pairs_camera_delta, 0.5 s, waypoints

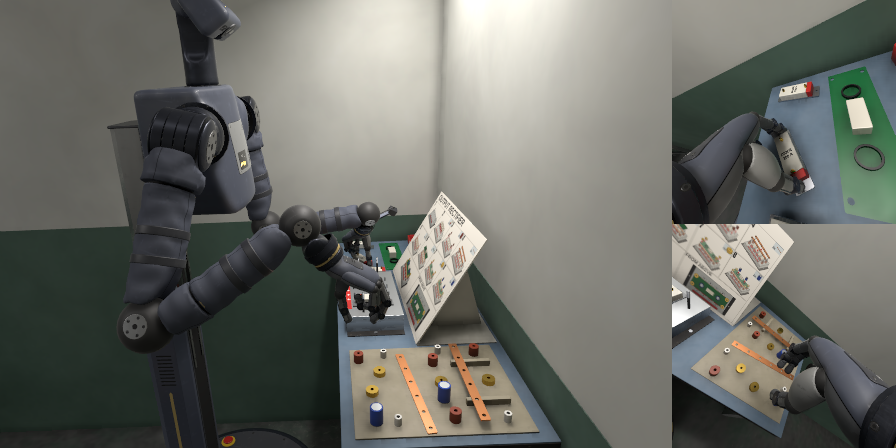R 48 176 861, 4 95 32, 100 -6 6, 33, tips 15 23 125, 24 71 125, 6 70 125, -10 40 66, -21 39 59. L 89 114 1524, 14 92 38, 48 27 -84, 77, tips 16 -2 126, 23 -96 127, 6 -92 125, -10 -40 64, -21 -39 58. Base. Camera 1475, -4 -95 -32

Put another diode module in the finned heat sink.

R: position x=+0 y=+0 z=+0 grip=+1 thumb thumb_x=+0 thumb_y=-1 thumb_z=-1 index index_x=+0 index_y=+0 index_z=+0 middle middle_x=+0 middle_y=+0 middle_z=+0 ring ring_x=+0 ring_y=+0 ring_z=+0 little little_x=+0 little_y=+0 little_z=+1 | L: position x=-5 y=-22 z=-14 rotation rx=+0.1 ry=+2.1 rz=+0.8 grip=-16 thumb thumb_x=+0 thumb_y=-22 thumb_z=+0 index index_x=+0 index_y=+8 index_z=+1 middle middle_x=+0 middle_y=+17 middle_z=-2 ring ring_x=+0 ring_y=+0 ring_z=-5 little little_x=+1 little_y=+0 little_z=-4 | base forward=+0 left=+0 turn_left=+0.0
